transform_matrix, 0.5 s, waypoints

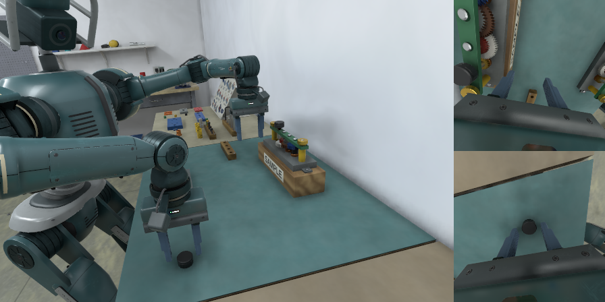R 418 -244 32, 0 0 -100, -93 -37 0, 46. L 520 163 126, 0 0 -100, -93 -37 0, 60. Base. Camera 593 -595 384, -18 91 -37, 98 16 -8
right matrix: 0.374 -0.927 0.001 0.418 -0.927 -0.374 -0.002 -0.244 0.002 0.000 -1.000 0.032; gripper: 0.046
left matrix: 0.373 -0.928 -0.004 0.520 -0.928 -0.373 0.001 0.163 -0.002 0.003 -1.000 0.126; gripper: 0.060
base: 0.000 0.000 0.000

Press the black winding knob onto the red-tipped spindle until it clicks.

right matrix: 0.375 -0.927 0.002 0.418 -0.927 -0.375 -0.002 -0.243 0.002 -0.001 -1.000 0.017
left matrix: 0.372 -0.928 -0.004 0.520 -0.928 -0.372 0.001 0.163 -0.002 0.003 -1.000 0.127
